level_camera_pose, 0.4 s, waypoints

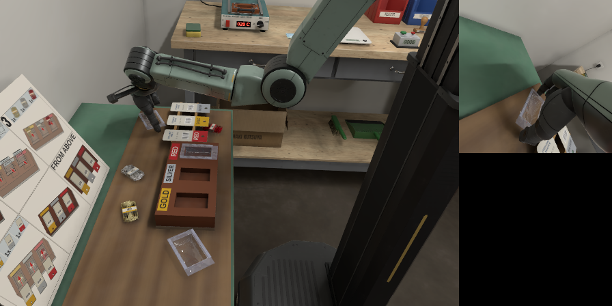R -213 579 923, 23 96 12, -46 0 89, 62, tips 19 0 149, 19 110 150, 8 52 84, -13 49 75. Base. Camera 613, 3 61 79, 100 -5 0
R447645481523596512454500589062t500500500i500500500m500500500r500500500 B500500500

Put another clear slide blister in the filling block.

R447637481523596512454500589046t500504501i501496500r500500499
